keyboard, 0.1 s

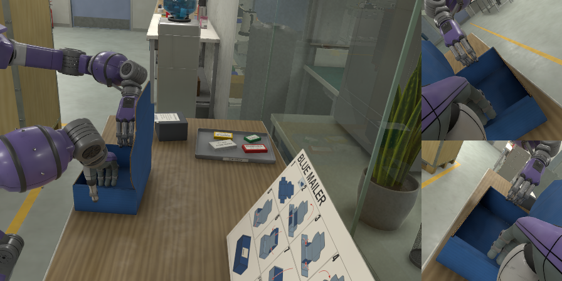R -242 547 832, 2 100 3, 5 -3 100, 49, tips 15 14 125, 21 79 125, 4 77 122, -13 80 122. L -237 545 1125, 2 100 -4, -2 4 100, 49, tips 15 -14 124, 21 -79 125, 4 -76 121, -12 -80 122. Base. Camera 636, 3 42 91, 100 -8 0

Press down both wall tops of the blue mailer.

R> r1 z2 middle 0 1 0 L> r1 w1 z3
